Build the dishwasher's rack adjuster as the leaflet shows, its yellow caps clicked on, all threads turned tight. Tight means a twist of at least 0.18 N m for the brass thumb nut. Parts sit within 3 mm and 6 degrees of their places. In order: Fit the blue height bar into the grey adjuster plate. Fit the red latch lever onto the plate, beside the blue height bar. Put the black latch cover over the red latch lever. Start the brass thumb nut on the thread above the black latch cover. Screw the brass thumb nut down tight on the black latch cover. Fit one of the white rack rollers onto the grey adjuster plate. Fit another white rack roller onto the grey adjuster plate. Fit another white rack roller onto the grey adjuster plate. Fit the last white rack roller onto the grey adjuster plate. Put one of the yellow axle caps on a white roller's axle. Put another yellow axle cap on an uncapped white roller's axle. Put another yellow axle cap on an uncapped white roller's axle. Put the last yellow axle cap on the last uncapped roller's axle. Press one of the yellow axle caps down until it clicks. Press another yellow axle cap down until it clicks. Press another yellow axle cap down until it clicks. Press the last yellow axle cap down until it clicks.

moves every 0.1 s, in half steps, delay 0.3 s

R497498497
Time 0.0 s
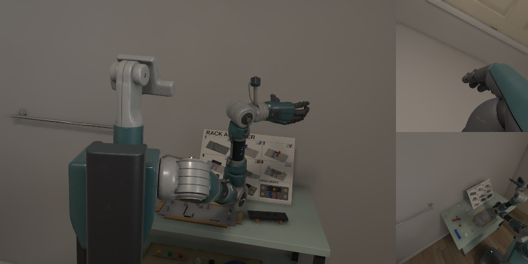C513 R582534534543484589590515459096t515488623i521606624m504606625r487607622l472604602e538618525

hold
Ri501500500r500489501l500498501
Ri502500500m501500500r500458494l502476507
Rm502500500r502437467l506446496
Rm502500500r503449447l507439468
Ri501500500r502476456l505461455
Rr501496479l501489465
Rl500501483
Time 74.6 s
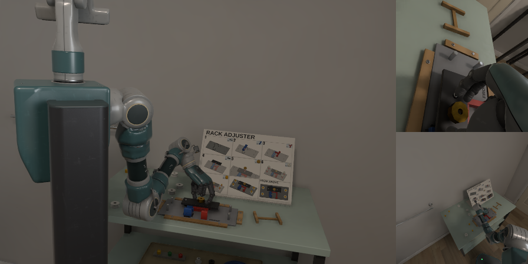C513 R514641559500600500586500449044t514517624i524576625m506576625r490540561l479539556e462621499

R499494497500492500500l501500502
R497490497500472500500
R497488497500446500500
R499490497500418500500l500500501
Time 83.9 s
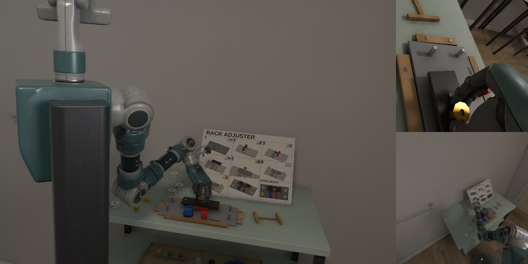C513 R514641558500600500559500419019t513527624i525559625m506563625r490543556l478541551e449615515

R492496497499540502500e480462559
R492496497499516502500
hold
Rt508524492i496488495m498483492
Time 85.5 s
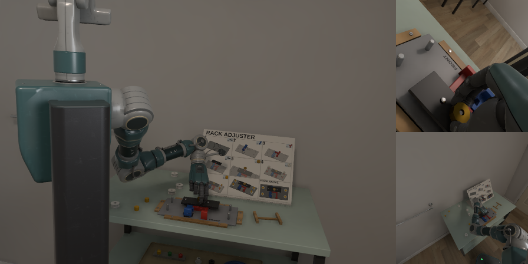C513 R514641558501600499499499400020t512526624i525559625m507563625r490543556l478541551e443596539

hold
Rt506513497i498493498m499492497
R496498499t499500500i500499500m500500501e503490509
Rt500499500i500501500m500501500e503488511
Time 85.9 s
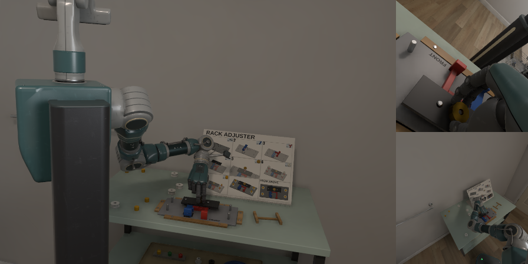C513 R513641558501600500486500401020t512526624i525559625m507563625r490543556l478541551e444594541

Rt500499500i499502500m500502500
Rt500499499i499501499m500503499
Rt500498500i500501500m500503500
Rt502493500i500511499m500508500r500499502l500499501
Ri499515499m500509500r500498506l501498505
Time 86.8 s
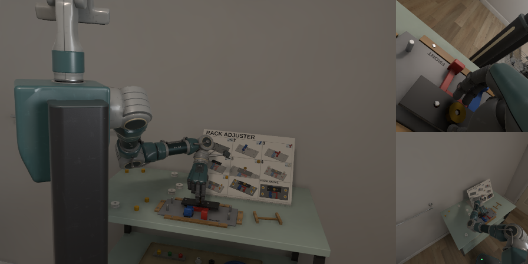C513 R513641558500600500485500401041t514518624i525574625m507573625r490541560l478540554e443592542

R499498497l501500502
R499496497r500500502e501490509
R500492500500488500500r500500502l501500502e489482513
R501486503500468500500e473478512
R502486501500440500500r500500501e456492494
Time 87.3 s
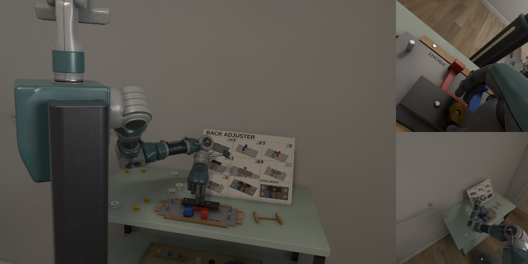C513 R513641558500600500485500401042t514518624i523575626m507575625r490541563l478540557e443592542

R501488498500412500500l500500501e440520463
R501494498498394499500e443552431
R501498498499390497500e470590393
R501502498499390497500e510614362
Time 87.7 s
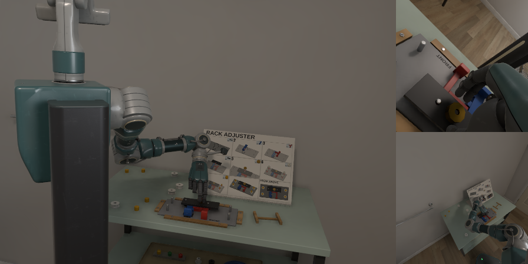C513 R513639558499600500515500401042t514518624i523575626m507575625r490541565l479540559e434591541

R499508496500388500500e551618340
R497508497499410502500e562586369
R495506496499454502500e540542429
R496502501
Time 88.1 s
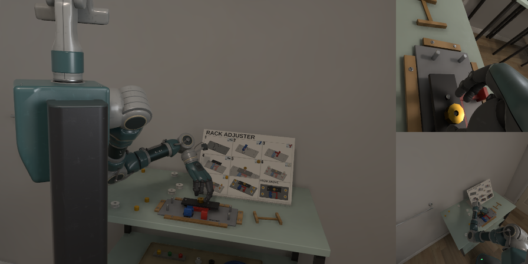C513 R514639558501600500574499433042t514518624i523575626m507575625r490541566l478539559e430606523

hold
hold
R501504496t501504501i500494500m500496501e510504495
R504510495e516508489
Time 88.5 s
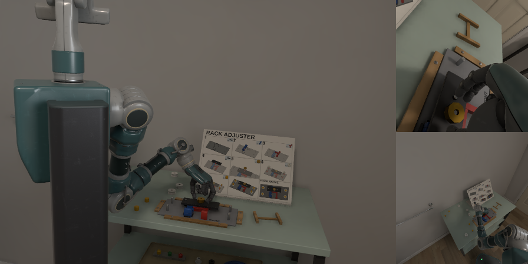C513 R514640558500600499595500468042t514518624i523575626m507575625r490541566l478539559e438617506

R503512497t501504500i500494499m500495500e519510487
R501506498t500505500i500494500m500494500e518508489
Rt500505500i500495500m500494500
R499500497500498500500i500496500m500495500
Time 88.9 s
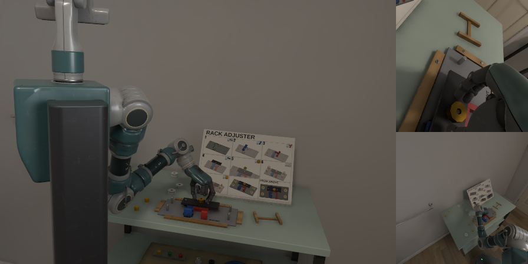C513 R514641558500600500595500468036t515521625i523571626m507573626r490541566l478539559e440617505

Rt500499500i500494500m500494500
Rm500494500
Rt500504499i500499499m500499499
R499500497500504500500t501516496i499496498m499496497r500500499l501500499
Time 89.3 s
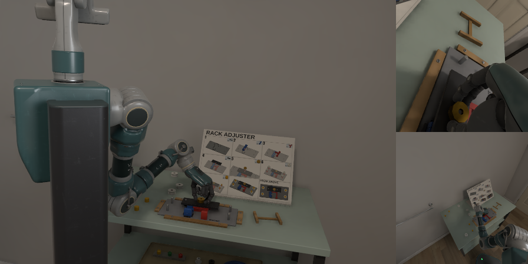C513 R514642559500600500595500468026t515525625i523565626m506566626r490541566l478539559e442618503

R497500495500520500500t502526492i499492496m499492495r500500497l501500497e516500508
R498498493500540500500t503531489i498487495m499487494
R499498491500562500500t501521494i498490497m500490496r500500497
R496498492502574501500t502522493i498490497m500489496r500500497l501500498
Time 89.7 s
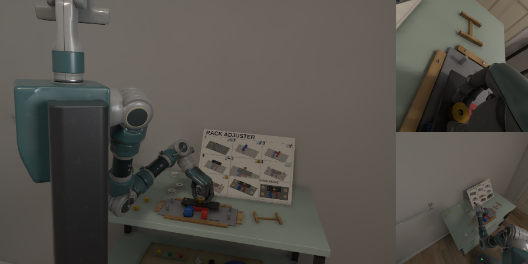C513 R514642559500600500595500468023t515525624i524563625m506564625r490541566l479539559e442618503

R496498492500554500500t505525492i498490497m499487495l500500498
Rt509528490i498489496m499485494r500500497l500500498
R495498490r500501497l500500498
R495498490500502500500t511528490m499484493l500501498
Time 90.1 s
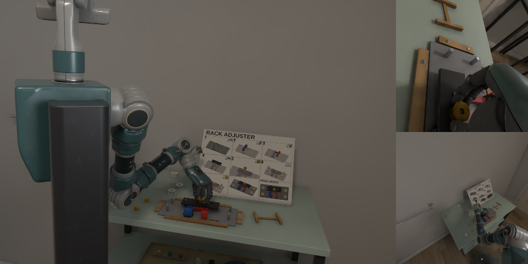C513 R514642559500600500576500435020t511528624i524561625m507565625r490540562l479540556e443615512

Rt508521493i498492497m499488495r500500498
R496498492t503507498i499497499m499496498r500499501l500500501
R496496492t499499500i499500500m500501500
Rt499499500i499501500m500502500
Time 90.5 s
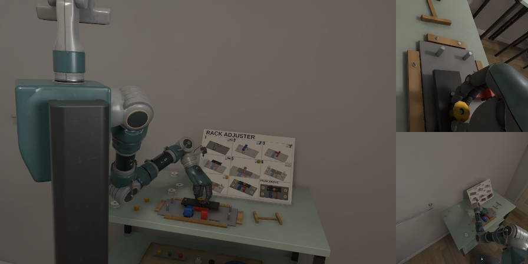C513 R514642558500600500569500428020t510528624i525560625m507565625r490541558l478540553e443614515

R497498495t499499500i499501500
R497494497t499499499i500501499m500503500e494494511
R496486499t500496500i500506500m500506500r500500501l501500501e486490516
R490468505503494499500t503490500i500513500m500510500r500500502l501499502e477484520
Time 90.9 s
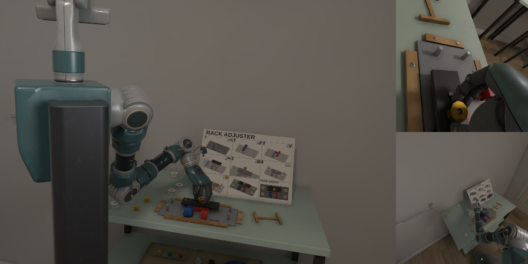C513 R514642558500600500569500427025t510525624i525564625m506566625r490540560l478540554e443614515

R476454515503484497500t504486501i499521500m500514500r500499503l501499504e479490508
R446452537508468494500t504488500i499515500m500512500r500500502e496512475
R417464555511452491500t502493500r500500502l500500503e520532446
R400480568513440492500t501497500i499501500r500500502e538536435
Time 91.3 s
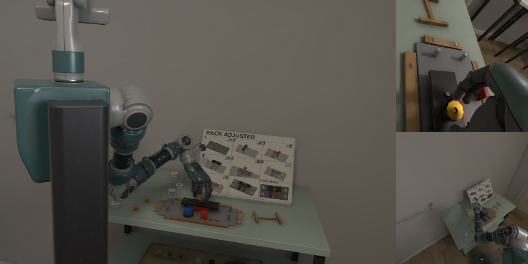C513 R511636560501600501572500431046t512516624i525577625m506577625r490540562l479539556e438612517

R400492574515434492500r500500502e530526449
R412498587516430495500r500500502e514514471
R427500598520428498500e510506489
R450500612521428501500r500501501e528502505
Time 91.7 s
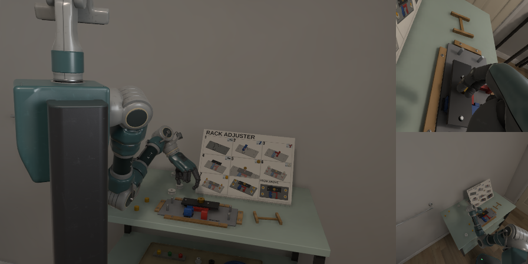C513 R496631572505599509591499458060t514509624i524585625m506584625r490540564l479539559e441616508

R473502620521428501500e574502518
R494504625520430503500e625496531
R509508625519432506500e628486540
R517508628516434509500e599472550
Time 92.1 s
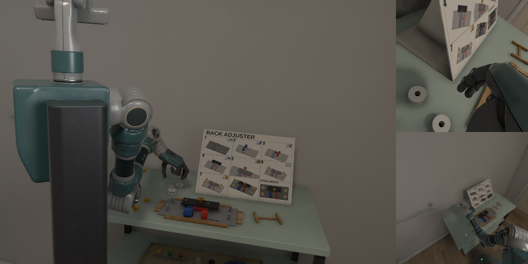C513 R483631594498597523600500507061t514509624i524585625m506584625r490540566l479539559e445618505

R517510626516436509500
R516512617514444509500
R513518601511452510500
R505524575510466508500
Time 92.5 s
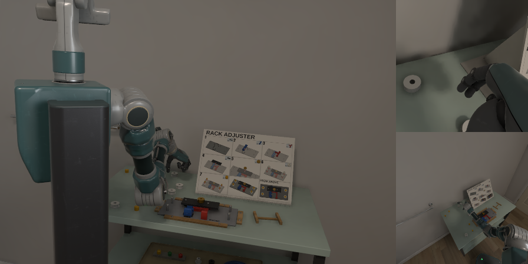C513 R485633621482594529585500552061t514509624i524585625m506584625r490540566l479539559e467616513

R498528550507480504500
R496518524
R500504506
R501498498502500501500
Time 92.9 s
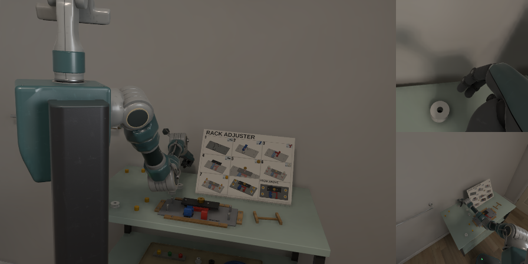C513 R486638640468591528565500576061t514509624i524585625m506584625r490540566l479539559e477607525

hold
hold
R493512502t501503500i500497500m500497500
R487526506t501505500i500495500m500495500
